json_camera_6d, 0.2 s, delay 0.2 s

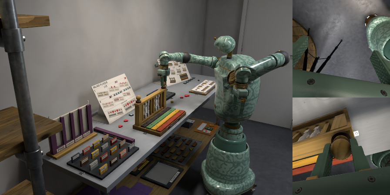R 136 -107 2026, 0 94 35, 60 -28 75, 31. L 518 59 1464, -1 94 34, 2 -34 94, 110. Base. Camera 839, 0 -94 -35
{"right": {"position": [0.136, -0.107, 2.026], "rotation": [-0.803, -0.205, 0.559, 0.596, -0.280, 0.753], "gripper": 0.031}, "left": {"position": [0.518, 0.059, 1.464], "rotation": [-1.000, -0.013, 0.020, 0.023, -0.343, 0.939], "gripper": 0.110}, "base": [0.000, 0.000, 0.000]}

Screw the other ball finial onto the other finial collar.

{"right": {"position": [0.136, -0.105, 2.028], "rotation": [-0.004, -0.346, 0.938, 1.000, -0.007, 0.001], "gripper": 0.024}, "left": {"position": [0.518, 0.059, 1.464], "rotation": [-1.000, -0.013, 0.020, 0.023, -0.342, 0.939], "gripper": 0.110}, "base": [0.000, 0.000, 0.001]}
